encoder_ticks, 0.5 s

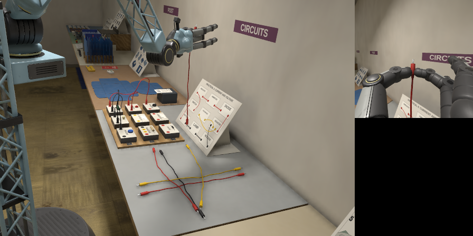R joints 90 50 46 122 108 68 -84, 653 -385 563, 95 16 27, 17 -98 -1, 4, tips 0 -17 159, 30 93 176, 0 11 161, -30 93 177. Torso joints 708. Base. Camera -431 -1201 712, 72 58 -39, 65 -75 8
3070,2621,2569,3431,3274,2822,1088,4,0,-17,159,30,93,176,0,11,161,-30,93,177,708,0,0,2048

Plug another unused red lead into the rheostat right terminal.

3025,2620,2588,3462,3346,2816,1021,0,0,-8,153,30,93,176,0,-2,153,-30,94,177,708,0,0,2048
